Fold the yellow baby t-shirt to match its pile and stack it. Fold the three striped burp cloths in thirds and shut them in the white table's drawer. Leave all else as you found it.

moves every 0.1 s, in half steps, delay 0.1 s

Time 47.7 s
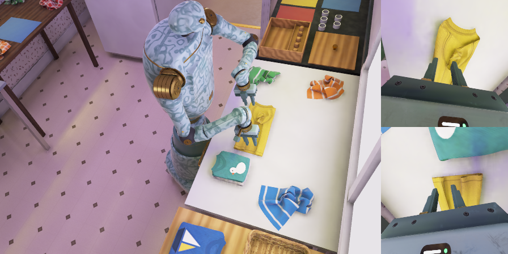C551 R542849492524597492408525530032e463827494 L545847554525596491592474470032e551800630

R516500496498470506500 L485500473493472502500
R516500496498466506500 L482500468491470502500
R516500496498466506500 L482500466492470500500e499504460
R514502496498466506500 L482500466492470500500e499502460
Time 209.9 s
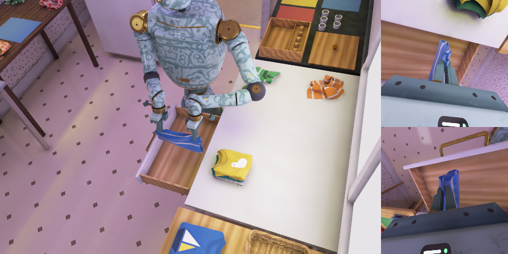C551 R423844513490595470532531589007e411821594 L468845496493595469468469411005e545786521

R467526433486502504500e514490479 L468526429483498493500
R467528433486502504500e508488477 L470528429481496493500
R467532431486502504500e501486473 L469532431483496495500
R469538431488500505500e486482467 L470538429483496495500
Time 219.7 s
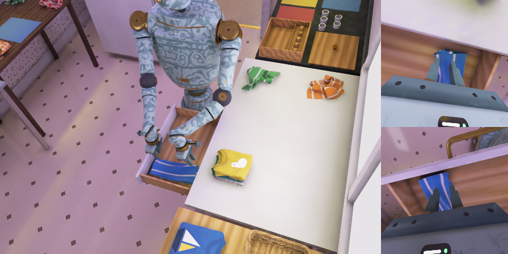C551 R416872498499600500535500594025e412802569 L464872483526596491465500406025e508795525

R499528502e498534501 L502528501e504550509
R499544502e498552501 L499546502e501568511
R500550500e498554499 L498550499e499570510
R500548500e498554499 L500546500e499568510
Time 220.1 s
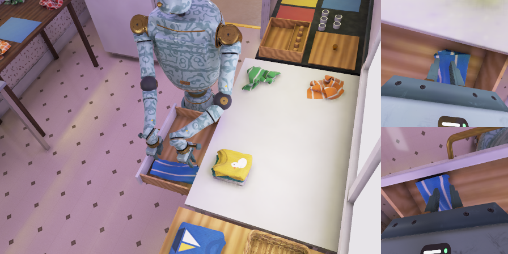C551 R416879498500600501535500594025e411808569 L464879484526596491465501406025e508804527

R500538500e497556503 L500536500e504566509
R500522500e495552505 L501520498e506558508
R500504500 Le502532507
R500496500
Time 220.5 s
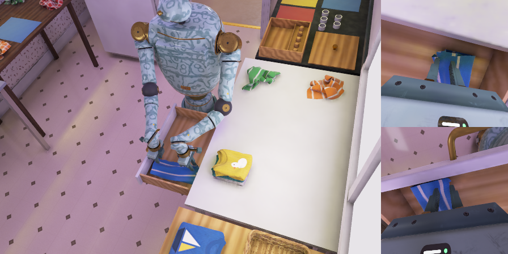C551 R416886498499600501535500594025e411819569 L464886483526596491465501406025e508817529

hold
hold
hold
R501508498 L500506500
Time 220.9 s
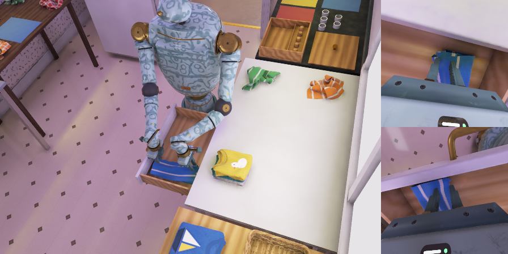C551 R416886498499600500535500594025e410820569 L464886483526596491465501406025e508818529

R501514498 L500514500498500501500
R499522496 L501522498
R498526493499500498500 L501526498
R498522493 L498522499
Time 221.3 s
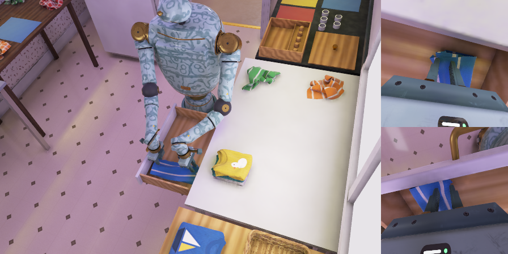C551 R415890497500600501535500594025e411818568 L464889483526596490465500406025e507819530

R499516498 L498516499
R500510500
hold
hold
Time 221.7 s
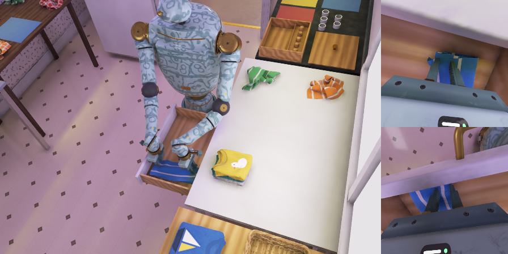C551 R415892496500600500535500594025e411816565 L464892483526596490465499406025e506818530

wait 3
R499500502 L500502500
hold
hold
L502500501
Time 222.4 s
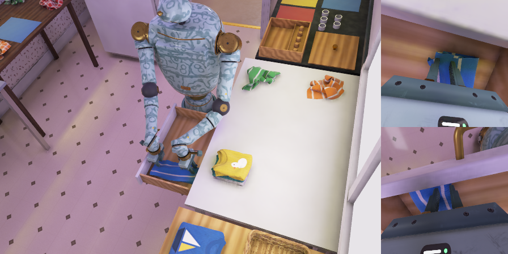C551 R415892496500600500535500594025e411816566 L464892483525596490465499406025e505818530

hold
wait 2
R500500500500500500537 L500500500500500500537
hold
L500500500
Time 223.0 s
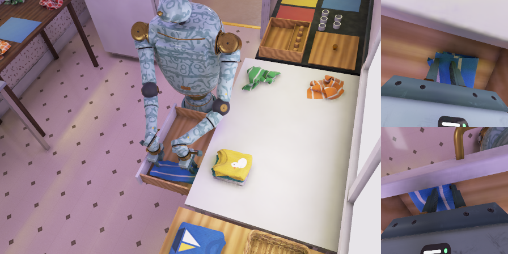C551 R415892496501600500535500594062e411816566 L464893483525596490465499406057e506819530

hold
hold
L500500500
R499502502 L500502500
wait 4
R499490502 L501490502
